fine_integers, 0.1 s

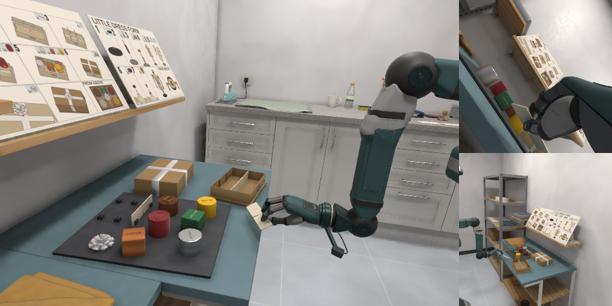R 124 604 52, 24 78 -57, -13 61 78, 0, tips 16 41 124, 22 53 123, 4 52 120. Base. Camera -555 650 439, 95 9 -30, 11 -99 6
12411,60386,5236,-142,25586,12762,0,1598,4051,12414,2233,5332,12260,380,5186,12010,0,0,0

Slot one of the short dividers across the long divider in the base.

13294,60754,6449,-829,25795,10687,0,1681,5676,11797,2088,4410,11816,468,4422,11534,0,0,-1
